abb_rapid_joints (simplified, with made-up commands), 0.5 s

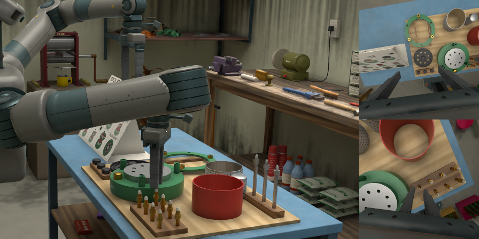R joints 109 38 -108 125 -81 77 -59, 481 -155 98, 0 0 -100, -60 -80 0, 29. L joints 131 44 -107 101 -60 97 -125, 546 261 325, 0 0 -100, 0 -100 0, 128. Torso joints 625. Base. Camera -116 -1632 646, 40 89 -22, 92 -40 4
T_ROB_R: MoveAbsJ [109.4,38.2,-107.6,125.4,-80.8,76.9,-59.2], v10, fine, tool0;
T_ROB_R: g_MoveTo 28.8;
T_ROB_L: MoveAbsJ [130.9,44.0,-106.9,101.1,-59.6,96.9,-125.3], v10, fine, tool0;
T_ROB_L: g_MoveTo 128.0;
Set_torso [625.0];
Set_base [0.0,0.0,0.0];

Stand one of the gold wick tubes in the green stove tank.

T_ROB_R: MoveAbsJ [107.1,37.7,-109.8,125.5,-84.3,74.9,-58.3], v50, fine, tool0;
T_ROB_L: MoveAbsJ [130.8,44.0,-106.9,101.2,-59.7,96.8,-125.3], v10, fine, tool0;
Set_torso [626.1];
Set_base [0.0,-0.1,0.0];
